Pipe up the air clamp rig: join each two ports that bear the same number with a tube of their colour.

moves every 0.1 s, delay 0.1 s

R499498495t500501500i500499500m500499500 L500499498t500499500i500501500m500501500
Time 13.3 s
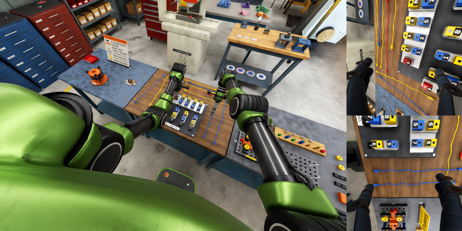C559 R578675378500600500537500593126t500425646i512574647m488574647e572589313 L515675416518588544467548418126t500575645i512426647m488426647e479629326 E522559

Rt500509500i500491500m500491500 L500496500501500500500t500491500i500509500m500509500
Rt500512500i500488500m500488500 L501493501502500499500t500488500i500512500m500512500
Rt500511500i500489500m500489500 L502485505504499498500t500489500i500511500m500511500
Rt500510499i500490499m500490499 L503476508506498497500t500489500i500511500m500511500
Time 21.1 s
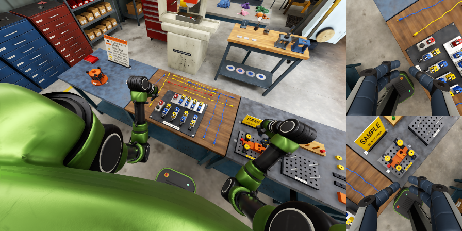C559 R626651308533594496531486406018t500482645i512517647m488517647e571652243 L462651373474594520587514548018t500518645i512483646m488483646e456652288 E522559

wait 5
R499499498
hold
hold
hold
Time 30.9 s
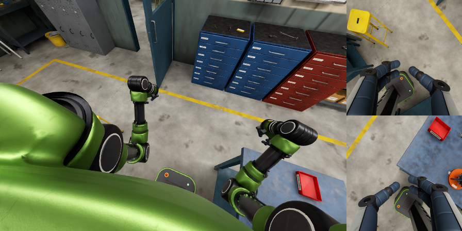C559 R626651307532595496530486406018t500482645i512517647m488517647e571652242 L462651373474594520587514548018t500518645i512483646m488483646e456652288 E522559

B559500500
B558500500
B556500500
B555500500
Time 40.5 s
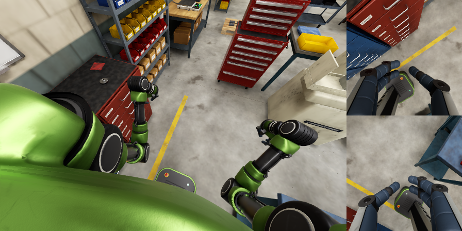C559 R626651307532595496530486406018t500482645i512517647m488517647e570652241 L462651372474594520587514548018t500518645i512483646m488483646e456652287 E522559

B506500495
hold
B502500499
B503500498
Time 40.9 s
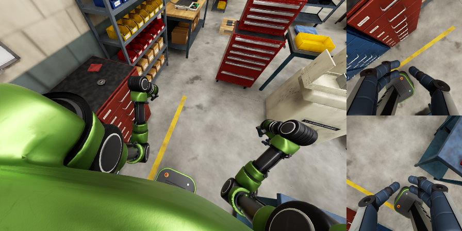C559 R626651307532595496530486406018t500482645i512517647m488517647e571652241 L462651372474594520587514548018t500518645i512483646m488483646e456652287 E522559

B506500495
B509500493
B512500491
B515500489
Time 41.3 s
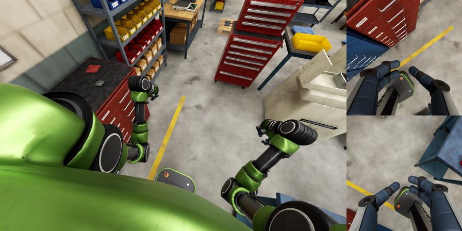C559 R626651308532595496530486406018t500482645i512517647m488517647e571652243 L462650373474594520587513548018t500518645i512483646m488483646e456652288 E522559

B518500487
B521500485
B524499482
B527499480
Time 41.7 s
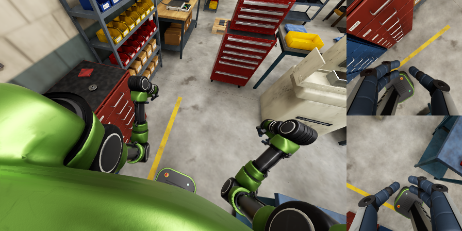C559 R626651307532595496530486406018t500482645i512517647m488517647e571652242 L462651373474594520587514548018t500518645i512483646m488483646e457652288 E522559

B529499478
B531500476
B534499474
B537499472
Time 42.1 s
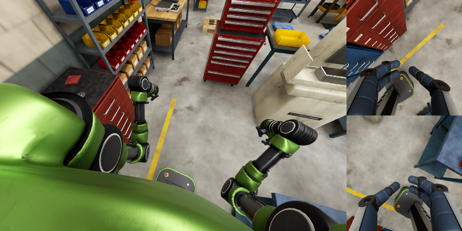C559 R626651307532595496530486406018t500482645i512517647m488517647e571652242 L462651373474594520587514548018t500518645i512483646m488483646e456652288 E522559

B539499471
B542499469
B544499467
B546498465
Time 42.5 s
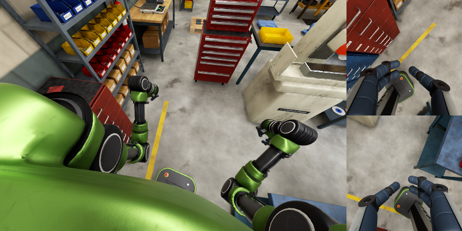C559 R626651307532595496530486406018t500482645i512517647m488517647e571652242 L462651373474595520587514548018t500518645i512483646m488483646e457652288 E522559

B548498464
B550498463
B552499461
B553498459
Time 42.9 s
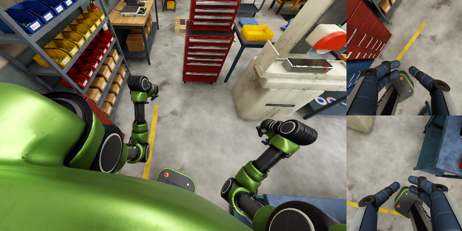C559 R626651307532595496530486406018t500482645i512517647m488517647e570652241 L462651373474595520587514548018t500518645i512483646m488483646e455652285 E522559

B555498458
B557498458
B558498457
B559497455
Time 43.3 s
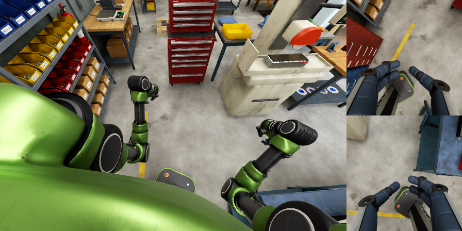C559 R626651307532595496530486406018t500482645i512517647m488517647e570652241 L462651373474595520587514548018t500518645i512483646m488483646e455652284 E522559

B561497454
B562497454
B562498453
B563497452
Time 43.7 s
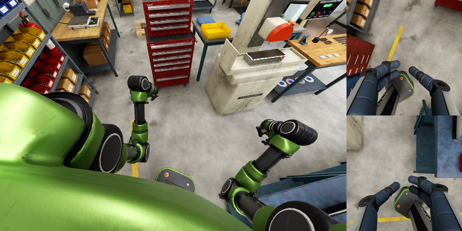C559 R626651307532595496530486406018t500482645i512517647m488517647e570652240 L462651373474595520587514548018t500518645i512483646m488483646e454652284 E522559

B564497452
B565497452
B565497451
B565497451
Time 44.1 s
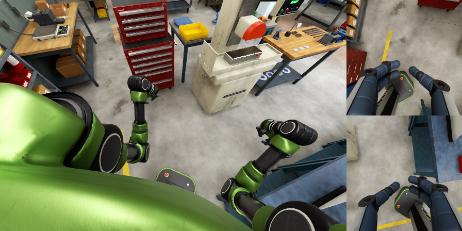C559 R626651307532595496530486406018t500482645i512517647m488517647e571652242 L462651373474595520587514548018t500518645i512483646m488483646e457652288 E522559

B565497451
B565497451
B565497451
B564498452
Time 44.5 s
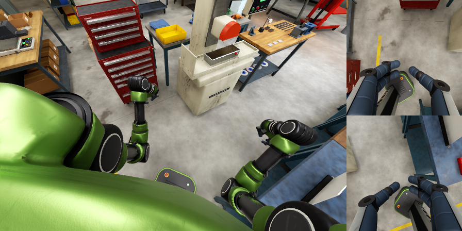C559 R626651307532595496530486406018t500482645i512517647m488517647e570652240 L462651373474595520587514548018t500518645i512483646m488483646e454652284 E522559

B564498452
B563497452
B563497453
B562497454
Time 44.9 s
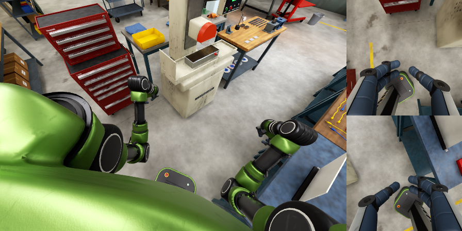C559 R626651307532595496530486406018t500482645i512517647m488517647e570652240 L462651373474595520587514548018t500518645i512483646m488483646e455652284 E522559

B561497454
B559497455
B558498456
B557498457
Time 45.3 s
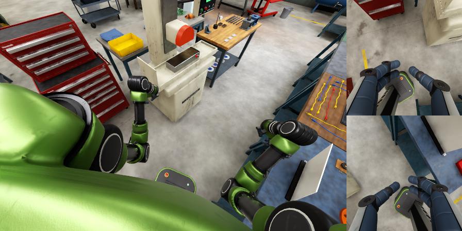C559 R626651307532595496530486406018t500482645i512517647m488517647e570652240 L462651372474595520587514548018t500518645i512483646m488483646e454652284 E522559

B556498458
B554498459
B552498461
B550498462
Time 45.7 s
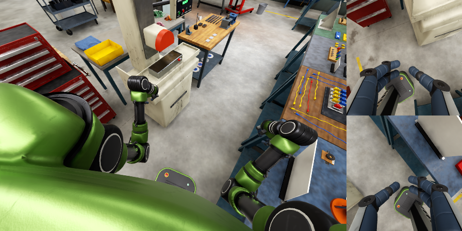C559 R626651307532595496530486406018t500482645i512517647m488517647e570652240 L462651372474595520587514548018t500518645i512483646m488483646e455652284 E522559

B549498464
B547499465
B544499467
B542499468
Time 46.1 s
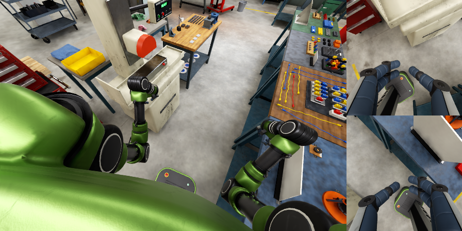C559 R626651307532595496530486406018t500482645i512517647m488517647e570652240 L462651372474594520587514548018t500518645i512483646m488483646e455652285 E522559

B540499470
B537499472
B535499474
B532499475
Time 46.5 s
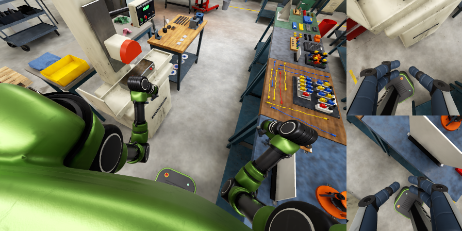C559 R626651307532595496530486406018t500482645i512517647m488517647e570652240 L462651372474595520587514548018t500518645i512483646m488483646e455652285 E522559

B530499477
B527500480
B524500482
B521500484
